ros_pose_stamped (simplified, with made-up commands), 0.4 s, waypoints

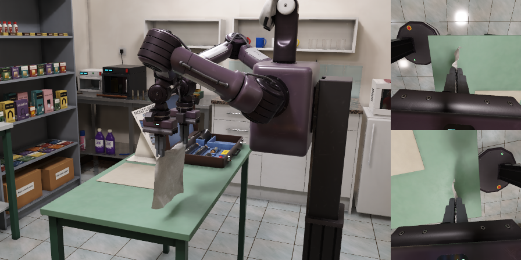R 431 -96 252, 0 0 -100, -100 4 0, 2. L 438 99 253, 0 0 -100, 100 -4 0, 2. Base. Camera -143 1285 650, 35 -91 -23, -93 -36 2
right_pose: {position: {x: 0.4311, y: -0.0965, z: 0.2516}, orientation: {x: -0.694, y: 0.720, z: -0.001, w: 0.002}}
right_gripper: {position: 0.0022}
left_pose: {position: {x: 0.4378, y: 0.0989, z: 0.2528}, orientation: {x: 0.721, y: 0.693, z: -0.001, w: 0.002}}
left_gripper: {position: 0.0023}
base: {forward: 0.0000, left: 0.0000, turn_left: 0.000}

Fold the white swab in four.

right_pose: {position: {x: 0.4144, y: -0.0956, z: 0.2631}, orientation: {x: -0.695, y: 0.719, z: 0.001, w: 0.001}}
right_gripper: {position: 0.0000}
left_pose: {position: {x: 0.4220, y: 0.1019, z: 0.2646}, orientation: {x: 0.721, y: 0.693, z: -0.002, w: 0.000}}
left_gripper: {position: 0.0000}
base: {forward: 0.0000, left: 0.0002, turn_left: 0.000}
